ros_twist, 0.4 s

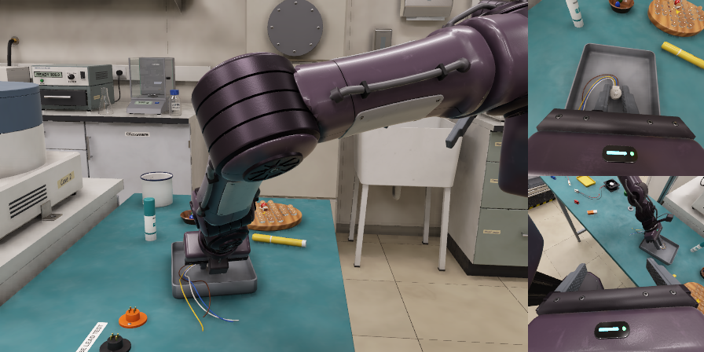R 303 34 1141, 1 75 -67, 98 13 16, 110. L 564 287 873, 67 -34 -65, -46 -89 0, 21. Camera -157 774 1272, 73 -63 -25, -65 -76 1

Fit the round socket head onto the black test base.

right_twist: {linear: {x: 0.000, y: 0.000, z: 0.000}, angular: {x: 0.00, y: 0.00, z: 0.00}}
right_gripper: {position: 0.110}
left_twist: {linear: {x: -0.014, y: 0.080, z: 0.123}, angular: {x: 0.00, y: 0.00, z: 0.55}}
left_gripper: {position: 0.000}
